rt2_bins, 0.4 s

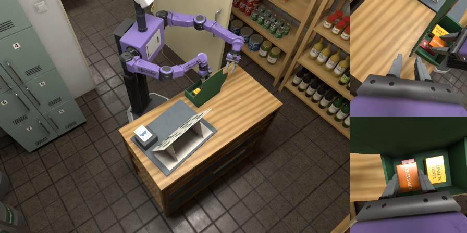R 561 38 964, 38 -15 -91, -38 -93 0, 50. L 686 138 1062, 2 -50 -87, -100 -5 0, 34. Base. Camera 980 -1237 2583, -26 46 -85, 89 46 -2

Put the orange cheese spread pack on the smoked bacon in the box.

0 130 128 82 128 128 128 126 128 128 128 128 128 128 162 128 128 128
